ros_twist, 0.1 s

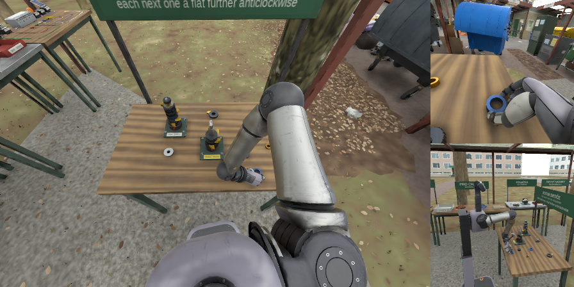R 326 -246 12, 44 -47 -76, -73 -68 0, 22, tips 13 15 104, 13 61 105, 5 37 60, -8 34 54. Base. Head -11 57. Camera 120 -15 627, 54 -10 -84, -19 -98 0

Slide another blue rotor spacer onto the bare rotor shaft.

twist: {linear: {x: 0.008, y: 0.009, z: 0.105}, angular: {x: 0.01, y: 0.01, z: 0.04}}
gripper: {position: 0.006}
thumb: {thumb_x: 0.000, thumb_y: 0.000, thumb_z: 0.000}
index: {index_x: 0.000, index_y: 0.000, index_z: 0.000}
middle: {middle_x: 0.000, middle_y: 0.000, middle_z: -0.018}
ring: {ring_x: 0.000, ring_y: 0.000, ring_z: 0.000}
cmd_vel: {linear: {x: 0.000, y: 0.000}, angular: {z: 0.00}}
head: {pan: 0.00, tilt: 0.00}
